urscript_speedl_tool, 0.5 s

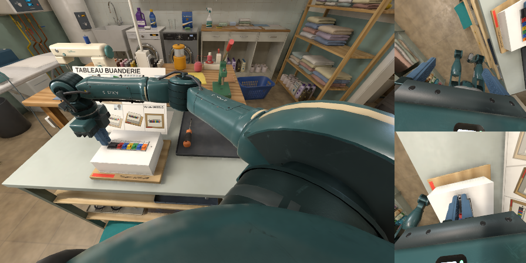R -337 380 343, -1 100 -1, 7 1 100, 8. L -334 164 25, 0 100 0, 71 0 71, 110. Base. Head -45 44. Camera 490, 0 70 72, 100 0 0

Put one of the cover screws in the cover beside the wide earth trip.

speedl(in_tool([0.009, -0.003, 0.000, 0.00, 0.00, 0.01]), a=5) # right
rq_move(255) # right
speedl(in_tool([0.000, 0.000, 0.000, 0.00, 0.00, 0.00]), a=5) # left
rq_move(0) # left
set_base([0.000, 0.000, 0.000])
set_head([0.00, 0.00])
